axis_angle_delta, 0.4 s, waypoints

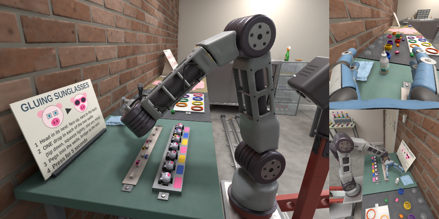R 745 -72 100, 26 -96 -12, -97 -26 0, 126, tips 18 -71 147, 18 72 147, -18 73 147, -18 -73 147. Camera 522 652 332, 17 -93 -32, -98 -18 1

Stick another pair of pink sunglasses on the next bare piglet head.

position: -0.2 0.8 -0.5; rotation: 0.78 -0.56 -0.28 6.2; gripper: 9.8; thumb: 0.0 1.3 -0.1; index: 0.0 -1.6 0.0; middle: 0.0 -1.6 0.0; ring: 0.0 1.6 0.0
